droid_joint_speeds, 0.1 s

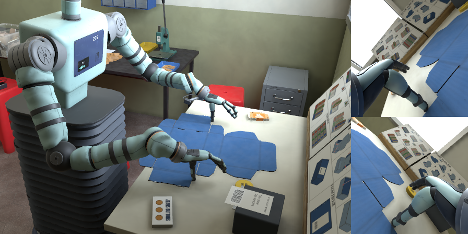R joints 30 22 -14 92 37 -52 18, 613 -162 810, 38 14 -91, 86 32 41, 81, tips 12 -10 103, 18 89 104, 3 90 105. L joints 23 34 -23 105 18 -59 56, 573 220 810, 41 -2 -91, -91 6 -41, 81, tips 13 12 103, 18 -89 104, 3 -90 105. Torso joints 221. Base. Camera 802 -1000 1462, -30 83 -47, 94 35 2

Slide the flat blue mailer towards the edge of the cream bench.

[-0.33, 0.06, 0.03, 0.45, -0.03, -0.13, 0.10, 0.00, 0.000, 0.000, 0.000, 0.000, 0.000, 0.000, 0.000, 0.000, 0.000, -0.11, -0.01, 0.01, 0.16, -0.03, -0.08, 0.03, 0.00, 0.000, 0.000, 0.000, 0.000, 0.000, 0.000, 0.000, 0.000, 0.000, 0.000, 0.000, 0.000, 0.00]
